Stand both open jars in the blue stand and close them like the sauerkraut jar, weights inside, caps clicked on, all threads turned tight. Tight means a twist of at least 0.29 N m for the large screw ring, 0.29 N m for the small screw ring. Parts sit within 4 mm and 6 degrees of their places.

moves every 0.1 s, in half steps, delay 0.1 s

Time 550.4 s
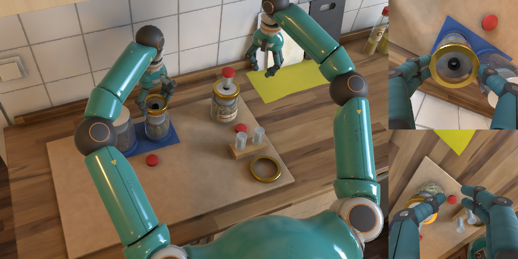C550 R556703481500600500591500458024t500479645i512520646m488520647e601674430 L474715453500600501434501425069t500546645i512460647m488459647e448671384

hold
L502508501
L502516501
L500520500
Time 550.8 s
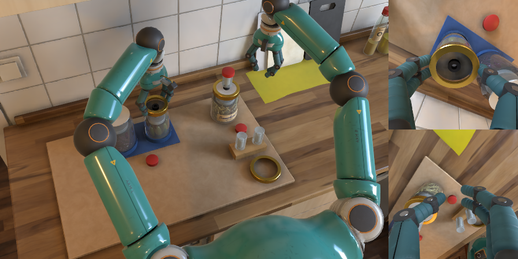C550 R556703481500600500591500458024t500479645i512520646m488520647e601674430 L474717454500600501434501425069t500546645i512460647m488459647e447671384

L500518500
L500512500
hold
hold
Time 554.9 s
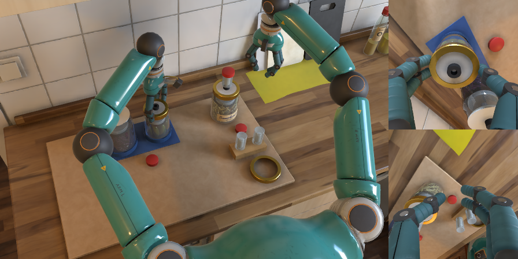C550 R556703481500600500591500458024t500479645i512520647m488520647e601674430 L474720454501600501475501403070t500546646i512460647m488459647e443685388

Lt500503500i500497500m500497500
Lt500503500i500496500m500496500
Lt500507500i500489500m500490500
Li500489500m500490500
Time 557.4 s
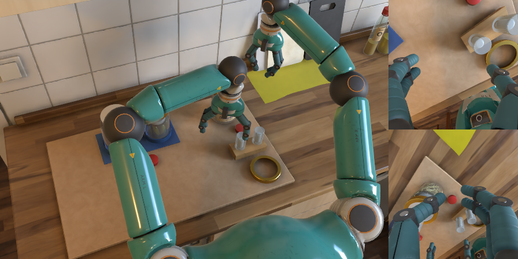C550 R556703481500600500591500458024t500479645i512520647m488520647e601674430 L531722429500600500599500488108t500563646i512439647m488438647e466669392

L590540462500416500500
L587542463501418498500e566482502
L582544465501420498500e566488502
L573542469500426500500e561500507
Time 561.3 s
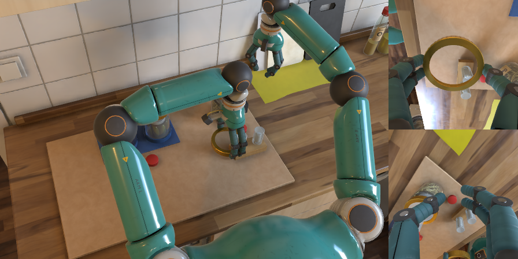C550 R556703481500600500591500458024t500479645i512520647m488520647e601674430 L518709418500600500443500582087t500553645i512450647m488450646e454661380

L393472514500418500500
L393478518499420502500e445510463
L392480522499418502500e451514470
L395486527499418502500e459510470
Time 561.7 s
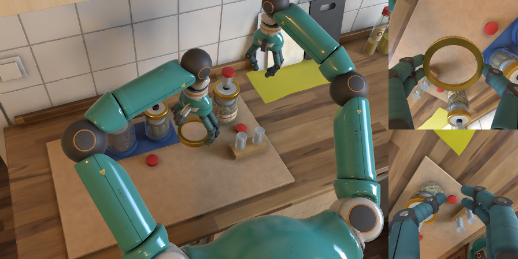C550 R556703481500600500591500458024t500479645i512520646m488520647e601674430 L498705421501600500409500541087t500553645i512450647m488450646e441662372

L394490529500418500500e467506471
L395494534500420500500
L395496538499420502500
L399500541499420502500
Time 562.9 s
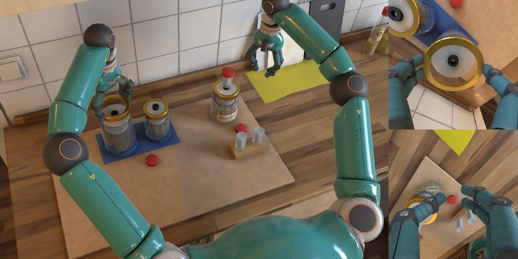C550 R556703481500600500591500458024t500479645i512520647m488520647e601674430 L445705441500600500448500415087t500553645i512450647m488450646e436666369

hold
L502510501
L502518501
L500522500
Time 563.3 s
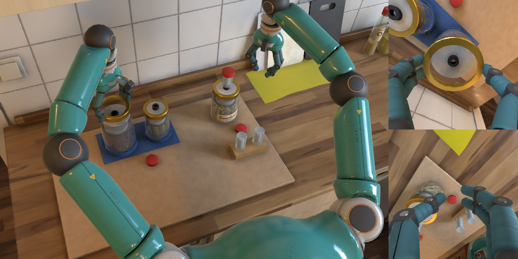C550 R556703481500600500591500458024t500479645i512520647m488520647e601674430 L445707441500600500448500415087t500553645i512450647m488450646e435667369

L500520500
L500512500
hold
hold
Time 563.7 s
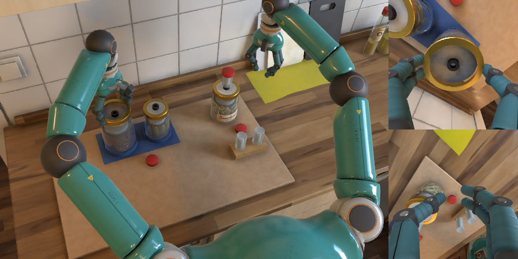C550 R556703481500600500591500458024t500479645i512520647m488520647e601674430 L445710441500600500448500415087t500553645i512450647m488450646e434668369

L500508500
L500516500
L499518502
L500518500
L500512500
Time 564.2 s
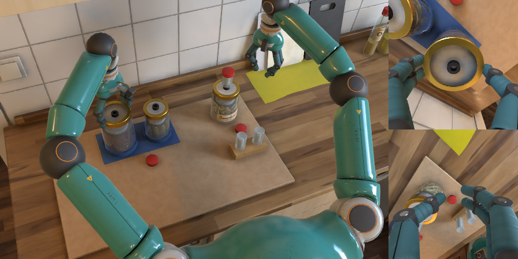C550 R556703481500600500591500458024t500479645i512520646m488520647e601674430 L445713441500600500448500415087t500554645i512450647m488450646e433669369

hold
hold
L500504500500544500500
L500504500500586500500
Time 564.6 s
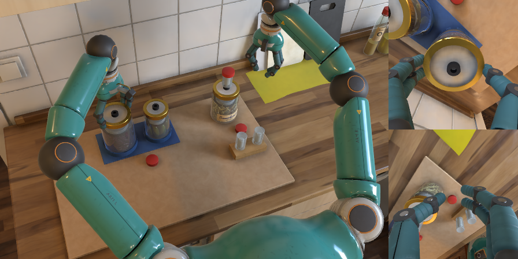C550 R556703481500600500591500458024t500479645i512520647m488520647e601674430 L445714441500600500438500422087t500553645i512450647m488450646e432669369

L502504501500602500500
L501504503500604500500e498508506
L501504503498606499500
L502504501500604500500
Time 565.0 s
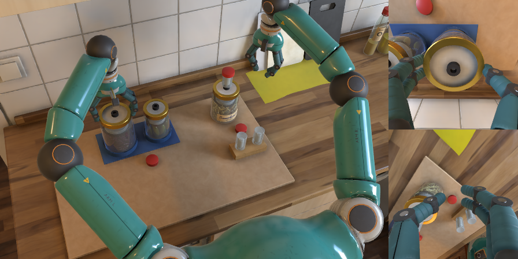C550 R556703481500600500591500458024t500479645i512520647m488520647e601674430 L445714441500600500401500486087t500554645i512450647m488450646e432671369

L502504501501604498500
L502504501500606500500
L504504501500604500500e499506504
L504504501500604500500
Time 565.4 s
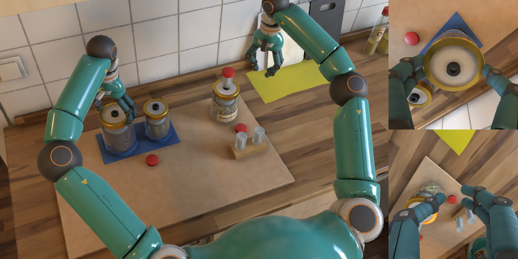C550 R556703481500600500591500458024t500479645i512520647m488520647e601674430 L445714441500600500419500559087t500554645i512450647m488450646e431674370

L504504501500604500500
L504504501498606499500
L504504501499606497500
L504504499501604498500e497504501
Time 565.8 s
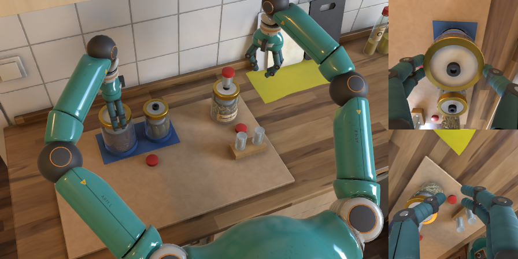C550 R556703481500600500591500458024t500479645i512520647m488520647e601674430 L445714441500600499482501598087t500554645i512450647m488450646e430676371

L504504499500604500500
L504504499500604500500
L504504499498606499500
L504504499498604499500
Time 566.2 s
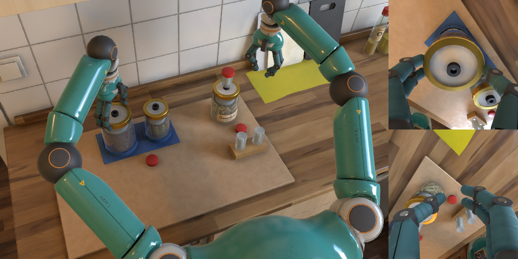C550 R556703481500600500591500458024t500479645i512520646m488520647e601674430 L445714441500600499556501583087t500554645i512450647m488450646e429677371

L504504499501604498500e497506503
L503504499501604498500
L503504499500604500500
L503504499498604499500
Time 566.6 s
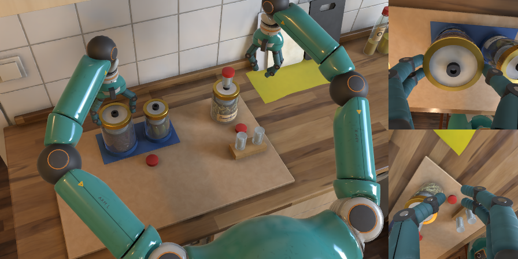C550 R556703481500600500591500458024t500479645i512520647m488520647e601674430 L445714441499600500598501521087t500553645i512450647m488450646e429679372

L503504499498606499500e499504502
L501504498501604498500
L501504498501604498500
L501504498498606499500
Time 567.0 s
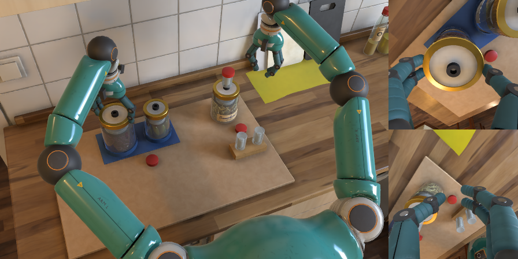C550 R556703481500600500591500458024t500479645i512520647m488520647e601674430 L445715441499600500579501439087t500553645i512450647m488450646e428680372

L500504500498604499500
L500504500498604499500
L500504500500604500500e499502502
L500504500500598500500
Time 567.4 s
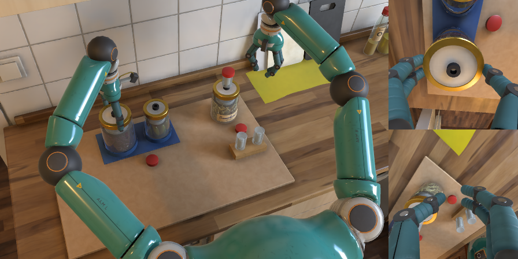C550 R556703481500600500591500458024t500479645i512520646m488520647e601674430 L445715441499600501515501401087t500553645i512450647m488450646e428682373

L500504500498560499500
L500502500498522499500
hold
hold
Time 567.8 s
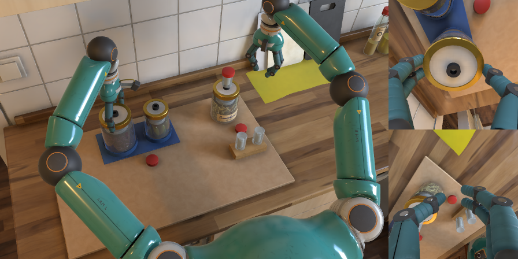C550 R556703481500600500591500458024t500479645i512520646m488520647e601674430 L445715441500600500497500400087t500553645i512450647m488450646e428682373

L500504500498504499500t500488500i500509500m500510500
Lt500496500i500503500m500503500
Lt500501500i500499500m500499500
L500502500500502500500t500502500i500498500m500498500
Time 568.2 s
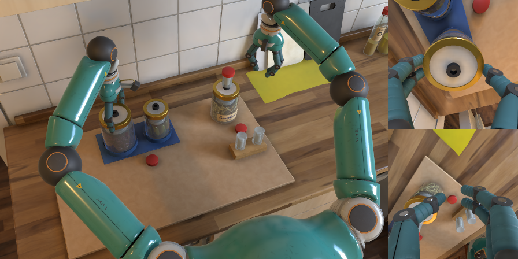C550 R556703481500600500591500458024t500479645i512520647m488520647e601674430 L445715441500600500496500400089t500554645i512449646m488449646e428682373

Lt500503500i500497500m500497500
Lt500504500i500496500m500496500
Lt500509500i500490500m500490500
Lt500507500
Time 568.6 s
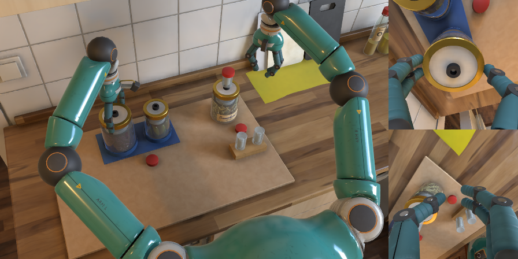C550 R556703481500600500591500458024t500479645i512520647m488520647e601674430 L445715441500600500495500400099t500559645i512444647m488444646e428682373

Li500494500m500494500
Lt500501500
hold
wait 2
R498482499506496500500t500496500i500504500m500503500 L500482500
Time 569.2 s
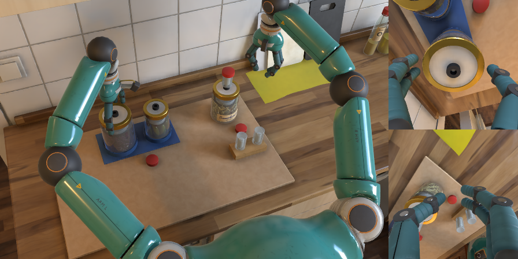C550 R556703481500600500591500458024t500479645i512520647m488520647e601674430 L445715441500600500495500400109t500564645i512438647m488438646e428682373

R494464494513492498500t500488500i500512500m500512500 L500466500500496500500
R476446476523486495500t500480500i500520500m500520500 L500464500500474500500
R455444456530482493500t500475500i500525500m500525500 L500474500500448500500e513472498
R433462439532478491500t500473500i500528500m500528499 L498486499500428500500e509472492
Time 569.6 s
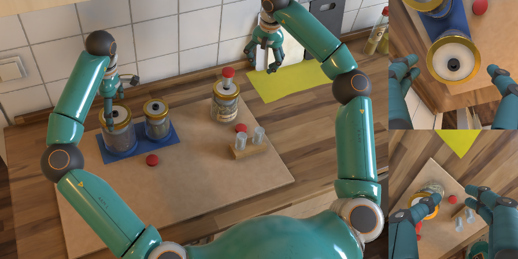C550 R551693477503599516595502468059t500461645i512537647m488537647e602668426 L445709441500600500514500401109t500564645i512438647m488438646e430678373

R420490428532478491500t500475500i500528499m500527499 L499492497500418500500e505484497
R412512426532478491500t500482500i500519499 L500498500500414500500e503492499
R414522428532478491500t500489500 L500500500500414500500
R413528430530478493500e463482486 L500498500500414500500
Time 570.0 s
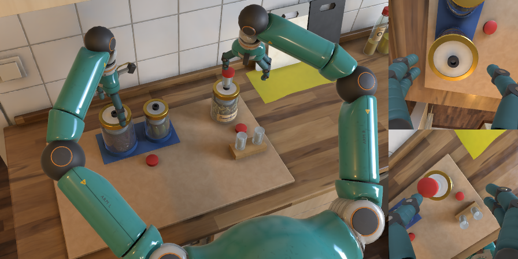C550 R535693463505593537598502482108t500437646i512562647m488562647e599663423 L445707441500600500564500423109t500564645i512438647m488438646e431676372

R412532432529478495500 L500498500499412502500
R411534438528478496500 L502496501499412502500
R409536442527478496500 L502496501500414500500
R408538446526478498500 L500498500500414500500e503488497
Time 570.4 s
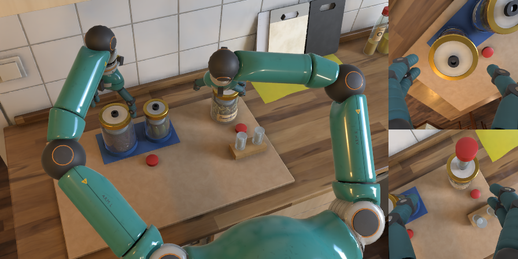C550 R516700450501582558600500499113t500434646i512564646m488564646e587661420 L445707441499600500598501479109t500564645i512438647m488438646e432675373

R408536447525478502500 L500498500500414500500
R406536451524476503500 L502498501500412500500
R405538457524476503500 L502500501500412500500
R403540461523476505500e426534489 L500498500500414500500
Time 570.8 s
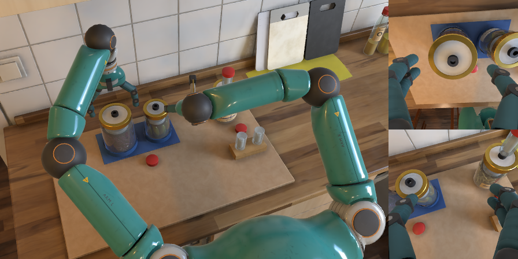C550 R495708439490569572599498516113t500434646i512564646m488564646e570662416 L445706441500600499591501542109t500564645i512438647m488438646e433673372

R403538463523476507500e430538488 L500496500500414500500
R402538465522476509500 L500496500500414500500
R403538467524476512500 L500498500500416500500e505488497
R403536469524476512500 L500498500500428500500
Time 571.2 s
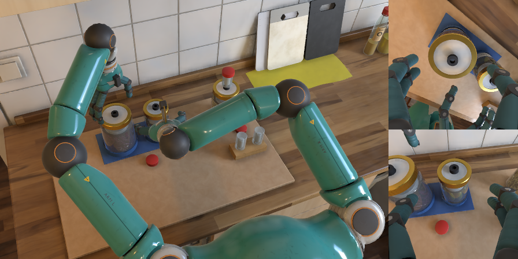C550 R470717430471553580594500535113t500434646i512564646m488564646e555670412 L445706441500600499540500592109t500564645i512438647m488438646e433671371

R408534473522478511500 L502498501500446500500
R429526479518484508500 L502500501500470500500
R454518487513488506500
R479508493
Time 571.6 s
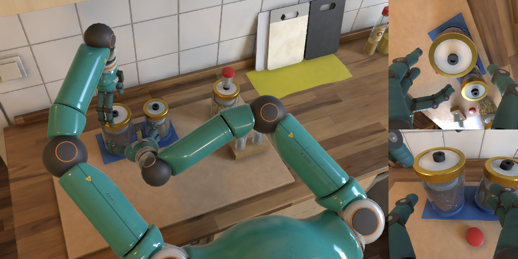C550 R455722426459540582589500545113t500434646i512564646m488564646e544677406 L445706441500600500515500599109t500564645i512438647m488438646e434670371

R494502498502498501500
hold
hold
R494506511 L497514497t500494500i500504500m500505500
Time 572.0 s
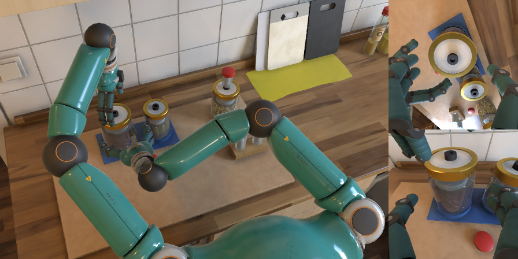C550 R453723425457539582588500547113t500434646i512564646m488564646e543677406 L445705441500600500515500599109t500564645i512438647m488438646e434670371

R488512524 L495528496t500493500i500505500m500506500
R483518534 L494534498i500505500
R477518539499500502500 L498534499i500505500m500506500
R479520539 L500530500i500505500m500506500
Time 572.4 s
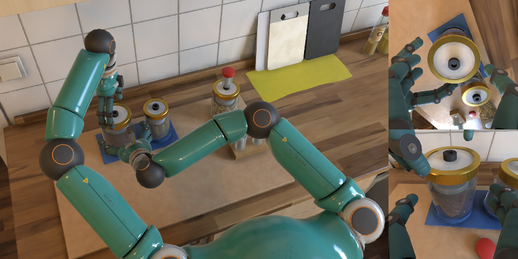C550 R450725431457539582588500547113t500434646i512564646m488564646e542681407 L445711441500600500515500599097t500557645i512443647m488443646e431673370

R482518536 L500524500t500499500i500505500m500506500
R484514531 Lt500498500i500505500m500506500
R486510523 L500504500t500496500i500505500m500506500
R494506513 Lt500501500i500505500m500501500
